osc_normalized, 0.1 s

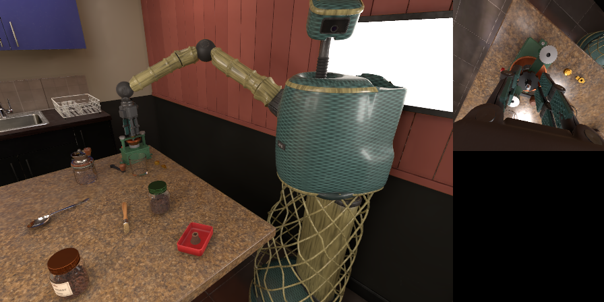R 827 -554 172, 0 0 -100, -66 75 0, 38. Base. Camera 730 838 637, -29 -86 -41, -95 32 0

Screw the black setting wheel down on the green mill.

[-0.001, 0.001, -0.004, -0.002, -0.005, 0.333, 0.16, 0.000, 0.000, 0.000]
